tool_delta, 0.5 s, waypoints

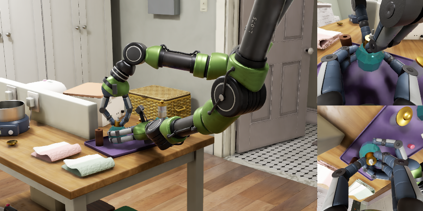R -144 454 1519, 1 100 1, 100 -1 2, 14, tips 0 -15 144, 12 16 147, -12 16 147. L -141 498 1519, -82 24 52, 53 1 85, 55, tips 0 36 145, 12 -35 147, -12 -36 147. Base. Camera 532, 0 26 97, 100 1 0

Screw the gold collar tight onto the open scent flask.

R499499499501500501505t500497500i500503500m500503500 L499500501501500499486t500483497i500516497m500517497 B500500500
